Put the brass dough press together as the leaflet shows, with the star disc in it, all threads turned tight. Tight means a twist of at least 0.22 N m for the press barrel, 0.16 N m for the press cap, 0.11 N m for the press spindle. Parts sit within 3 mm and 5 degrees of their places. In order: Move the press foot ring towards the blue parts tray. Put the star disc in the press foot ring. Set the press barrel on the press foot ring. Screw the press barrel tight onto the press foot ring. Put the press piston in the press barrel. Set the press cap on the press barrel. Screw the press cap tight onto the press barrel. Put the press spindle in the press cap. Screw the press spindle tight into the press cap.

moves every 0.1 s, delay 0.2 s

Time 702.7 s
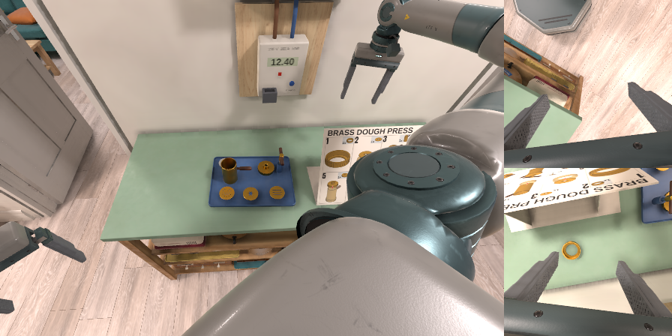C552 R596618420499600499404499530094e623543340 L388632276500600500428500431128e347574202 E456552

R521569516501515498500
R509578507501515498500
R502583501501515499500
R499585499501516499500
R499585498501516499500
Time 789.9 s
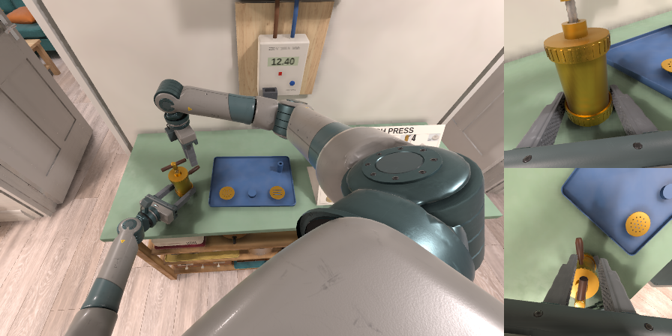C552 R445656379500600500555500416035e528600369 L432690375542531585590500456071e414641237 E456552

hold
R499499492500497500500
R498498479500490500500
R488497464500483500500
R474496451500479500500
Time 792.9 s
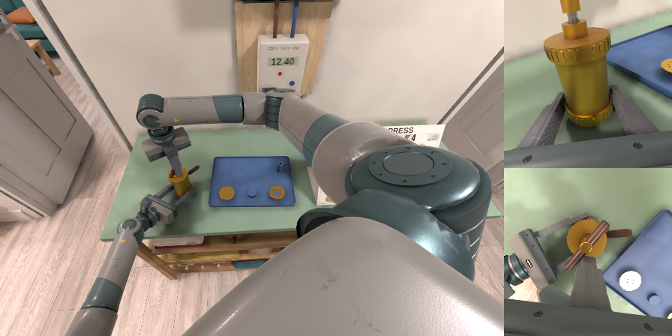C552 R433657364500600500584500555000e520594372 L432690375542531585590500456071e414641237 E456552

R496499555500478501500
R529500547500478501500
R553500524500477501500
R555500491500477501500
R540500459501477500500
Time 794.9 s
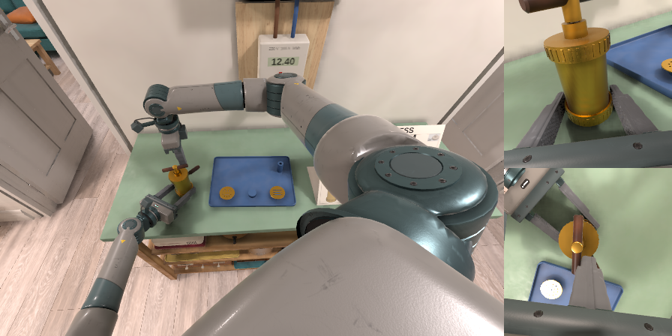C552 R436657378500600500480500598000e521585375 L432690375542531585590500456071e414641237 E456552

R484489479500499500540
R486494480500500500528
R490497486
hold
R499499496500500500500
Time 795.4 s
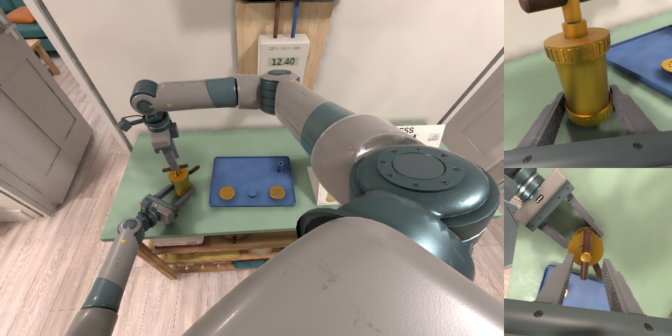C552 R432652373500600500479500598046e517583375 L432690375542531585590500456071e414641237 E456552

R500499498
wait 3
R500507499500495500500
R500514499500491500500
R500520498500491500500
R500519498500494500500
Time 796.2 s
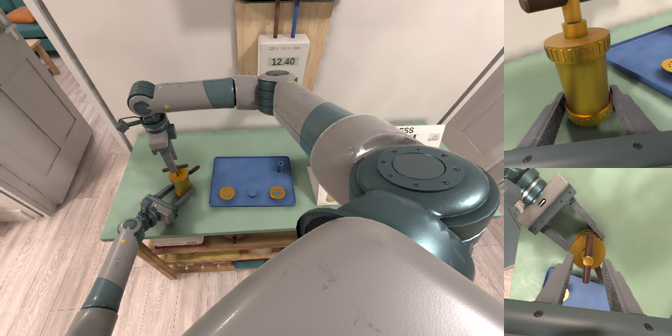C552 R431652372500600500478500598046e516583375 L432690375542531585590500456071e414641237 E456552

R500515498
R500509499
R500504499
R500501499500500500460
R500500499500500500460
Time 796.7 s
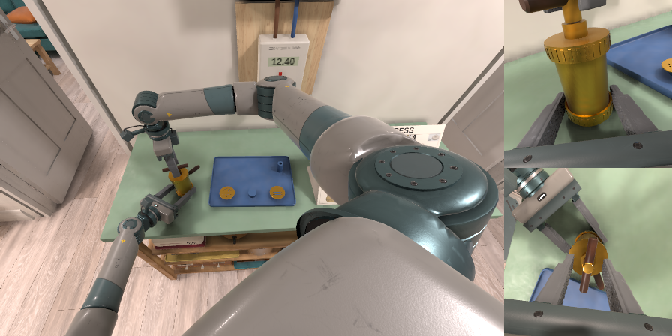C552 R431660371500600500470500595046e516586374 L432690375542531585590500456071e414641237 E456552

R500499498500500500460
R500499498500500500483
R500499499500503500500
R500499499500518500500
R500499499500535500500
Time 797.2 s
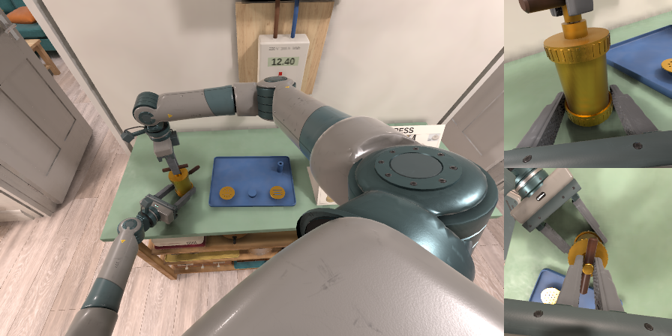C552 R431660372500600500470500595017e515586374 L432690375542531585590500456071e414641237 E456552

R500499498500549500500
R500499498500555500500
R500499498500557500500
R500499498500558500500
R500499498500558500500
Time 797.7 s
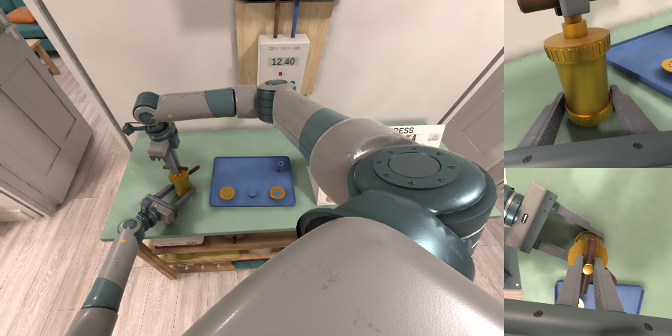C552 R431660372500600500514500599017e516589373 L432690375542531585590500456071e414641237 E456552

R500499498500556500500
R500499498500541500500
hold
hold
hold
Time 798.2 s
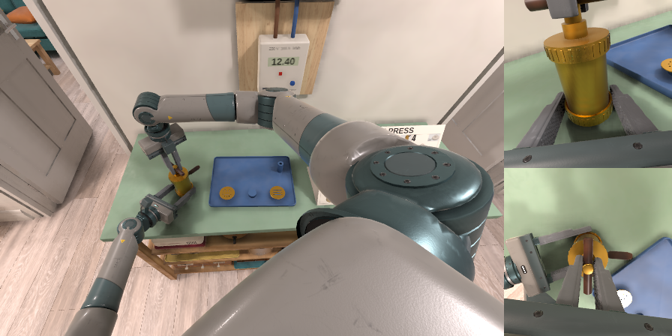C552 R431660372500600500578500562017e516593371 L432690375543531585589500455071e414641237 E456552

R500499498500502500500
hold
hold
R500499498500502500533 L500498499501499500523
hold
R500499499
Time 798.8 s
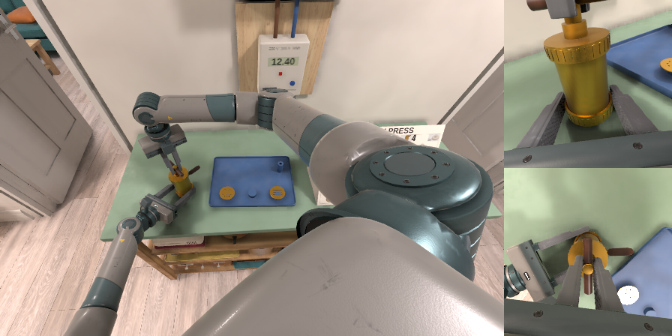C552 R431660371500600500582500557018e516593371 L432690375543531585589500455071e414641238 E456552

L500499498500499500500
R500493499 L497497494
R500483499 L493494486
R500469498 L487490474
R500456497 L482484461
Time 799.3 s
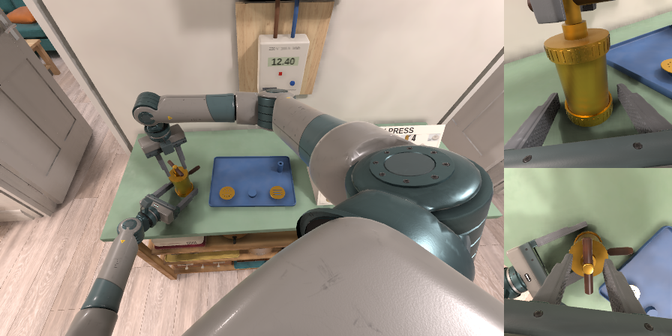C552 R431660371500600500583500555050e516593371 L432689375542531585590500456094e414641237 E456552

R500450492 L477482451
R501448485 L475480446
R502454476e494478506 L476480448
R502461469e493476506 L479482454
R503472468e494479505 L484486463
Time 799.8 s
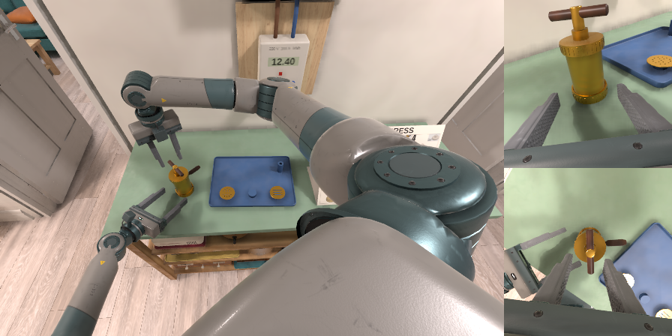C552 R431643369500600500583500555050e515587374 L424684359542531585590500456094e403643221 E456552

R503481471e493487502 L489489474
R503489479 L494493484
L497496492
hold
hold
